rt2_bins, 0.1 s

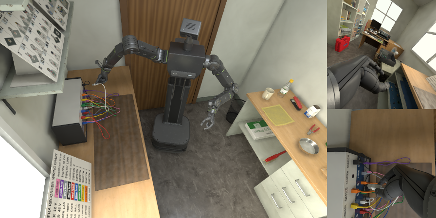R 253 -664 250, 71 -48 -51, -60 -3 -80, 2, tips 13 29 104, 14 48 106, 6 38 52, -9 36 47, -18 35 43. L 502 181 202, 56 -74 -37, -76 -64 11, 13, tips 13 -21 104, 13 -57 105, 5 -36 63, -8 -34 55, -18 -33 50. Base. Camera 1312 -110 1282, -65 -1 -76, -10 99 8

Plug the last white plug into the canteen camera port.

0 128 126 125 127 114 129 255 128 128 128 128 128 128 128 128 128 128 128 128 128 128 128 128 128 128 128 128 128 213 128 128 128 128 128 128 128 128 128 128 128 128 128 128 128 128 128 128
